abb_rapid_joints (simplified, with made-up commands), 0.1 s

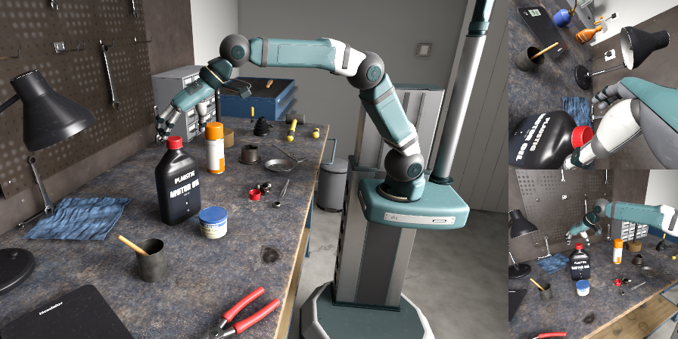R joints 70 26 61 48 -32, 288 -631 1135, -23 -30 -92, 71 -70 5, 92, tips 15 -7 124, 21 100 125, 4 100 125. Torso joints 497. Camera 1080 -352 1400, -90 -11 -42, -12 99 0
MoveAbsJ [69.7,25.7,61.1,48.4,-32.4], v10, fine, tool0;
g_MoveTo 92.1;
Set_thumb [15.4,-6.8,124.2];
Set_index [21.4,100.4,125.2];
Set_middle [3.6,100.2,124.8];
Set_torso [496.8];

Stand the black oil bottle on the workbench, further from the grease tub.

MoveAbsJ [71.2,28.2,55.6,48.6,-43.6], v300, fine, tool0;
g_MoveTo 92.3;
Set_thumb [15.6,-6.8,124.2];
Set_index [21.3,100.1,125.3];
Set_middle [3.6,99.9,124.9];
